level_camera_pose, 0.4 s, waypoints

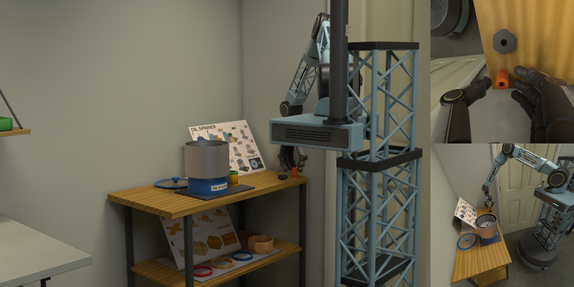R 370 517 2600, 6 100 0, -57 3 82, 43, tips 0 -34 176, 30 33 178, 0 32 178, -30 32 178. Camera 569, 0 15 99, 100 2 0
R593629900506600500443503582043t500500500i500500500m500500500r500500500

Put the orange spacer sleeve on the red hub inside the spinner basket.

R592630900506600500443503582018t500515500i500486500m500487500r500487500
